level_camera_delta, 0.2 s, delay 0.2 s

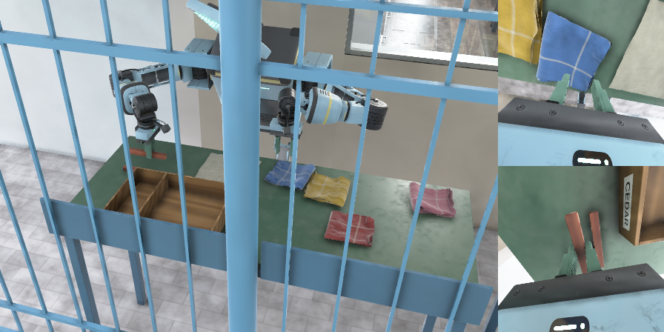R -367 1097 1641, -1 100 -1, -27 -1 -96, 17. L 134 1072 1619, -1 100 -3, -96 0 28, 41. Base. Camera 1170, 0 58 82, 100 0 0

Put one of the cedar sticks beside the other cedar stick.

R487545504500500500483 L500500500
